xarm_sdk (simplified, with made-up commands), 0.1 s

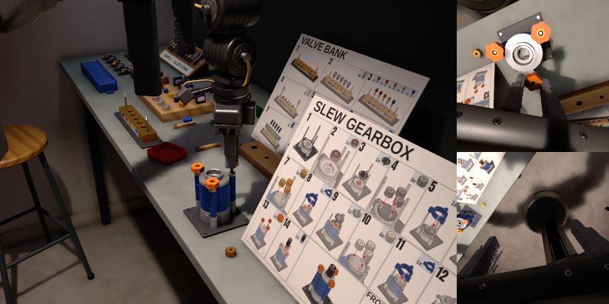R 367 -19 444, 0 0 -100, -25 -97 0, 110. L 459 379 129, 0 0 -100, 22 98 0, 25. Camera 385 -447 567, 7 89 -46, 100 -9 -1
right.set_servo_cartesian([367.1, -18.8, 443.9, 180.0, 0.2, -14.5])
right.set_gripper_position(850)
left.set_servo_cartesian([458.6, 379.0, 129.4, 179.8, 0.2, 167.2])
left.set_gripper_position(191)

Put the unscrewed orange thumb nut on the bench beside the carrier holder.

right.set_servo_cartesian([366.7, -19.1, 444.0, 180.0, 0.2, -14.5])
left.set_servo_cartesian([463.9, 384.0, 149.2, 179.8, 0.2, 148.7])
left.set_gripper_position(4)
